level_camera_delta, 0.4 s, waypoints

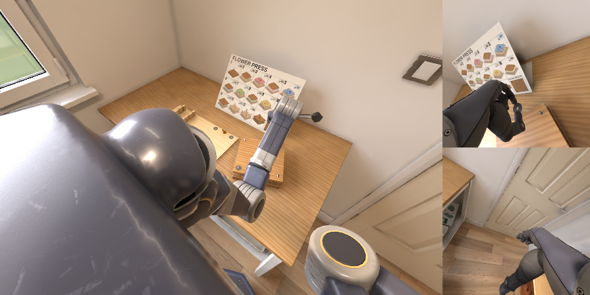R 464 452 -89, 0 100 0, 85 0 53, 96, tips 15 -12 123, 21 106 124, 4 106 125, -13 107 122, -28 104 102. L 238 561 555, 0 100 0, -20 0 -98, 9, tips 18 -30 107, 18 -62 108, 6 -45 64, -10 -42 57, -21 -41 52. Base. Head 58 50. Camera 1506, 0 77 64, 100 0 0

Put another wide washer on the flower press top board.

R500500501500500500500 L524538484500506500491t500497498i501505498m500500500r500502501l500500500 B500499500 E499500
